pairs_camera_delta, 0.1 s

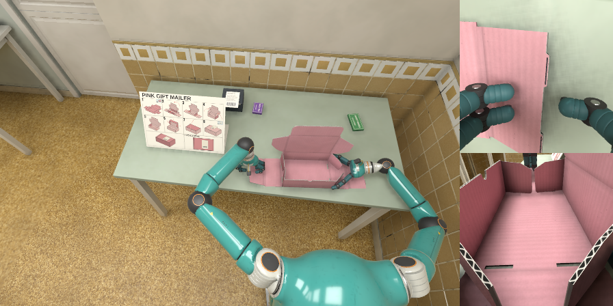R 489 88 1261, -94 12 32, 5 -87 49, 126, tips 0 -86 138, 12 83 141, -12 80 142. L 105 88 1280, 17 51 84, -98 4 18, 40, tips 0 29 129, 12 -28 131, -12 -28 131. Base. Camera 1174, -3 -51 -86

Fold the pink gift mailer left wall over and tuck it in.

R: position x=-1 y=+2 z=+2 rotation rx=-0.2 ry=+0.0 rz=-0.2 thumb thumb_x=+0 thumb_y=+8 thumb_z=+4 index index_x=+0 index_y=-1 index_z=+1 middle middle_x=+0 middle_y=-14 middle_z=+5 | L: position x=+13 y=+8 z=+13 rotation rx=+0.0 ry=+0.0 rz=-0.2 grip=-1 thumb thumb_x=+0 thumb_y=+0 thumb_z=+0 index index_x=+0 index_y=+0 index_z=+0 middle middle_x=+0 middle_y=+0 middle_z=+0
